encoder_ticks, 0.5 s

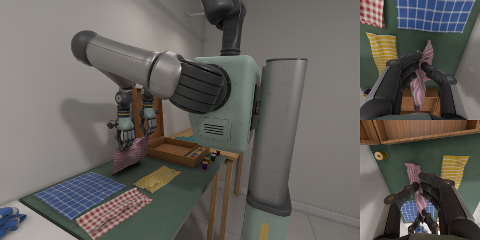R joints 116 31 -116 105 -72 18 -18, 524 -162 191, 0 1 -100, -100 0 0, 0, tips 0 -10 144, 23 6 146, 0 8 145, -23 7 146. L joints 108 9 -112 92 -70 18 -10, 526 13 156, 0 0 -100, 100 -3 0, 0, tips 0 11 144, 23 -5 146, 0 -7 147, -23 -5 146. Torso joints 733. Base. Camera -90 622 437, 45 -88 -16, -88 -47 5
3363,2402,727,3239,1226,2249,1839,0,0,-10,144,23,6,146,0,8,145,-23,7,146,3282,2156,769,3093,1253,2249,1936,0,0,11,144,23,-5,146,0,-7,147,-23,-5,146,733,0,0,2048

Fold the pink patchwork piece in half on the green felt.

3474,2410,703,3292,1229,2330,1859,0,0,-8,144,23,6,146,0,5,144,-23,7,146,3371,2177,778,3174,1255,2311,2021,0,0,11,144,23,-4,146,0,-4,145,-23,-5,146,734,0,0,2048
